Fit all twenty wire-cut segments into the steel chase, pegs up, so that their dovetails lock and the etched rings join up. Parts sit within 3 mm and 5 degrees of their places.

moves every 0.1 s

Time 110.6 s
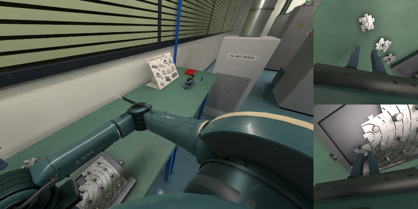C536 R439612266501600500574499568013e487563323 L363598295500600500600500501028e381530222

R501504500
R501504500
R500504500
R500504500
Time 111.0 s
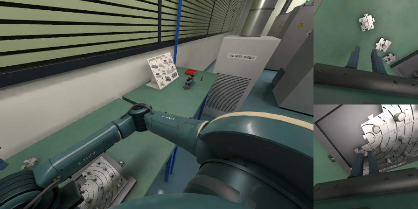C536 R439615266501600500574499567013e488564323 L363598295500600500600500501028e381530222

R500504500499500500515
hold
R500500500500500500500
hold
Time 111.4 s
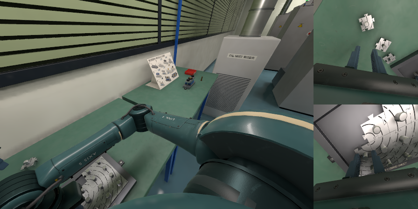C536 R439615266501600499574500568028e488564323 L363598295500600500600500501028e381530222

hold
hold
R500496500
R500491500
R500486502
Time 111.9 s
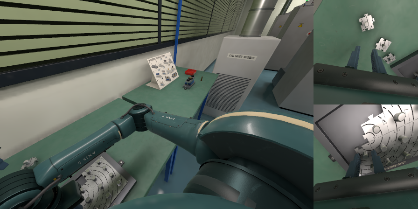C536 R439613266501600499574500568028e488563323 L363598295500600500600500501028e381530222

R500484505
R498486517
R495491532
R493496546
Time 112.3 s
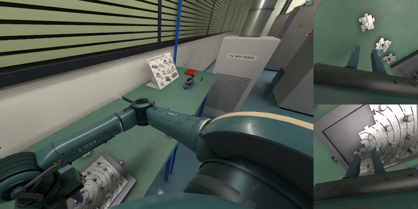C536 R438608272501600499574500568028e491560327 L363598295500600500600500501028e381530223

R491498556
R491500561
R491500562
R490499562501500501500
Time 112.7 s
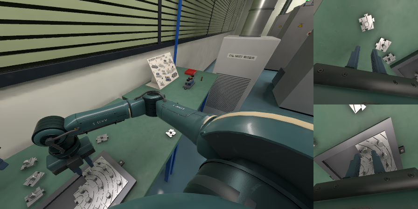C536 R434607300501600499574500568028e500557336 L363598295500600500600500501028e381530222

R490500562
R491503561
R491505559
R492507551
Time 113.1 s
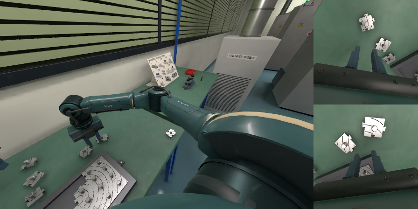C536 R430608324501600499574500568028e503554339 L363598295500600500600500501028e381530222

R494507539
R497506523
R498505510
hold
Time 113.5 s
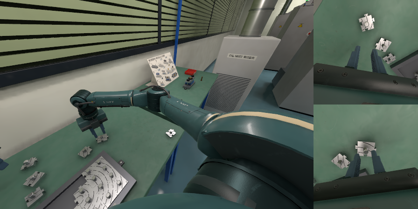C536 R427611339500600500574500568028e503554338 L363598295500600500600500501028e381530222

hold
hold
hold
R500506500
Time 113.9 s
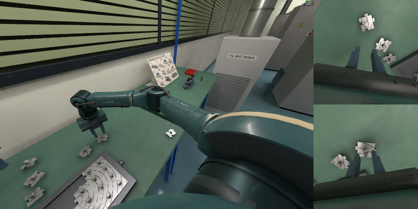C536 R427612339500600500574500568028e502554338 L363598295500600500600500501028e381530222

R500511500
R500513500
R500512500
R500509500
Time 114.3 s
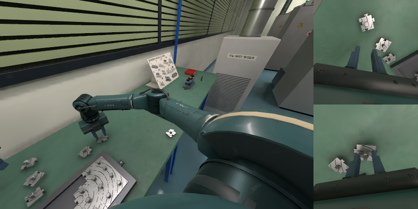C536 R427617339500600500574500568028e502557337 L363598295500600500600500501028e381530222

R500505500500500500472
R500502500
hold
hold
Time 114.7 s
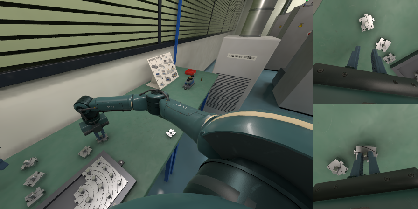C536 R427618339500600500574500568014e502557337 L363598295500600500600500501028e381530222

R500499500
R500493500
R500484499
R500475494500498501500
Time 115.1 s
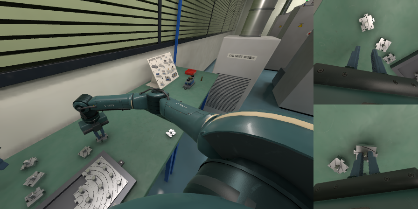C537 R427615339500600500574500568013e503556338 L363598295500600500600500501028e381530222

R500472487500496500500
R499476476500493500500
R499485463500489500500
R500493451500485500500
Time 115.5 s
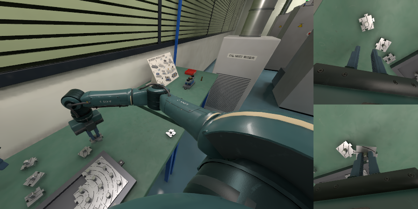C536 R427606331500600500568500574013e502552338 L363598295500600500600500501028e381530222

R500497442500483500500
R500499438500482499500
R500500441500482499500
R500500447499484500500
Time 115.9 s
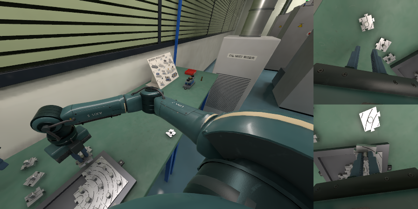C536 R428605302500600501543499590013e496553334 L363598295500600500600500501028e381530222

R500500456499487500500
R500503469500491500500
R500507482500495500500
R500510492499498500500
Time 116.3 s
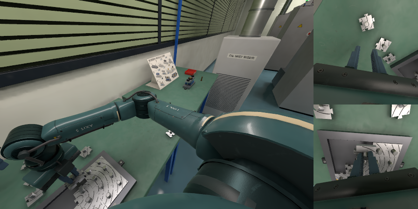C536 R428606288500600501530499596013e491554329 L363598295500600500600500501028e381530223

R500511498
R499509500
R499506500
R500503500
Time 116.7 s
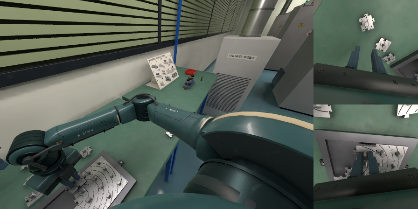C536 R427611287500600500529500596013e491557328 L363598295500600500600500501028e381530222

hold
hold
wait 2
R500500500500499499500
R500501500
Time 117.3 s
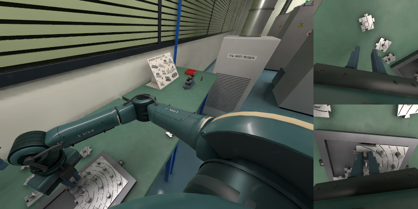C536 R427611287500600500528500596013e491557328 L363598295500600500600500501028e381530222

R500502500
R500503500
R500503500
R500503500
